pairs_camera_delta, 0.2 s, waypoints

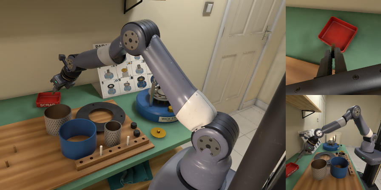R -403 -31 997, -63 45 63, 49 -40 78, 9. Base. Camera 650, 10 -85 -51

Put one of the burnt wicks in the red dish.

position x=-5 y=+2 z=+5 rotation rx=+0.1 ry=-0.2 rz=+0.2 grip=-3 | base forward=+0 left=+0 turn_left=+0.0
